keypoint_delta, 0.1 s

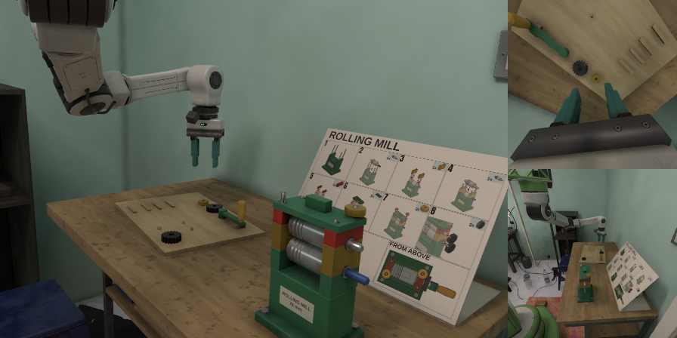R -123 251 1139, 1 100 0, -99 1 10, 45. Base. Camera 393, 1 23 97, 100 -4 0

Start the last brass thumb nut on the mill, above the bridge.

R490542519498501502497500498 B500500500
